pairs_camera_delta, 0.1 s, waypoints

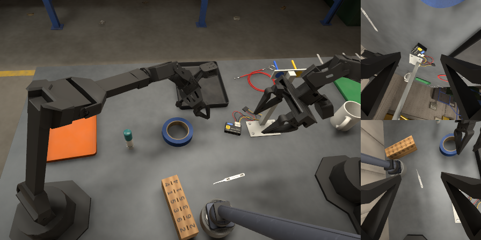R 213 3 604, -61 58 54, -6 -72 70, 66. L 82 -34 800, 55 56 62, -27 -59 76, 66. Camera 734, 6 -58 -82

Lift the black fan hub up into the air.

R: position x=+5 y=+1 z=-2 rotation rx=+0.5 ry=-0.3 rz=-0.5 | L: position x=+26 y=+3 z=+13 rotation rx=+5.9 ry=+6.5 rz=+8.7
